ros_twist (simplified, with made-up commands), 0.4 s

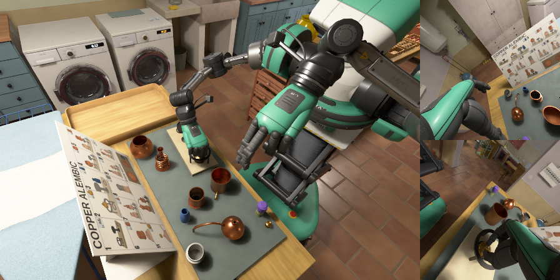R 480 -213 59, -1 -1 -100, 17 99 -1, 4, tips 15 34 124, 16 60 125, 7 45 63, -10 43 56, -22 42 51. L 531 43 364, 0 0 -100, -100 0 0, 96, tips 15 12 123, 24 -105 124, 6 -106 125, -10 -40 66, -21 -39 59. Camera 818 180 694, -48 -49 -73, -75 66 5

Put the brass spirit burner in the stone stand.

right_twist: {linear: {x: 0.001, y: -0.001, z: 0.006}, angular: {x: 0.00, y: 0.00, z: 0.00}}
right_gripper: {position: 0.005}
right_thumb: {thumb_x: 0.000, thumb_y: 0.000, thumb_z: 0.000}
right_index: {index_x: 0.000, index_y: 0.000, index_z: 0.000}
right_middle: {middle_x: 0.000, middle_y: 0.000, middle_z: 0.000}
right_ring: {ring_x: 0.000, ring_y: 0.000, ring_z: 0.000}
right_little: {little_x: 0.000, little_y: 0.000, little_z: 0.000}
left_twist: {linear: {x: 0.000, y: 0.000, z: 0.000}, angular: {x: 0.00, y: 0.00, z: 0.00}}
left_gripper: {position: 0.096}
left_thumb: {thumb_x: 0.000, thumb_y: 0.000, thumb_z: 0.000}
left_index: {index_x: 0.000, index_y: 0.000, index_z: 0.000}
left_middle: {middle_x: 0.000, middle_y: 0.000, middle_z: 0.000}
left_ring: {ring_x: 0.000, ring_y: 0.000, ring_z: 0.000}
left_little: {little_x: 0.000, little_y: 0.000, little_z: 0.000}
